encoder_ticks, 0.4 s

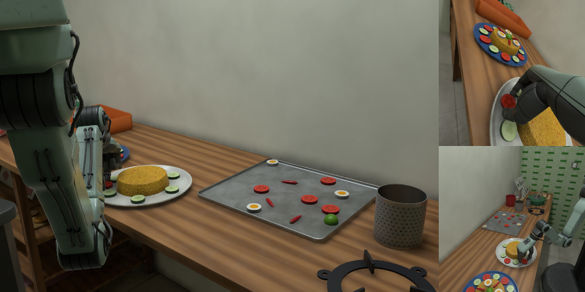R joints -36 18 118 -4 -98 4, 523 328 28, 0 0 -100, 87 50 0, 22, tips 21 28 149, 20 85 150, 8 52 83, -13 50 73. Torso joints 523. Base. Camera -354 -586 547, 82 47 -33, 49 -87 -4
1639,2249,3388,2003,928,2097,22,21,28,149,20,85,150,8,52,83,-13,50,73,523,0,0,2048

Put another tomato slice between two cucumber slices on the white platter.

1640,2257,3394,2004,913,2096,24,20,26,149,20,86,150,8,52,82,-13,49,74,523,0,0,2048
